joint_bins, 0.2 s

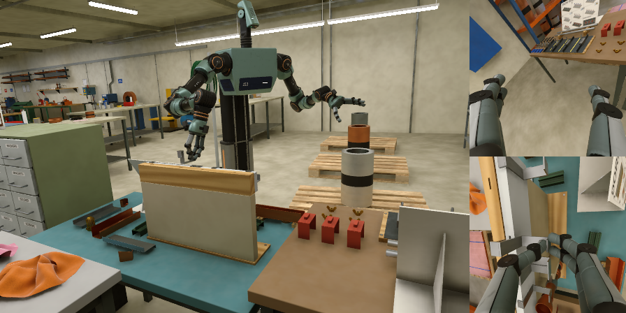R joints 8 52 94 32 -103 -118, 437 -577 335, -3 -34 -94, -46 84 -29, 0, tips 0 -8 145, 12 9 147, -12 9 147. L joints -15 35 130 17 -42 76, 536 286 427, 91 -14 -39, -34 -78 -52, 126, tips 0 75 145, 12 -74 147, -12 -74 147. Torso joints 878. Base. Camera 1572 -1095 614, -82 52 -23, 55 83 -6

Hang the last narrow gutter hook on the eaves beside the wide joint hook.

129 125 122 123 132 122 0 128 128 128 128 128 128 128 128 128 128 129 128 128 128 129 255 128 128 128 128 128 128 128 128 128 128 128 128 128
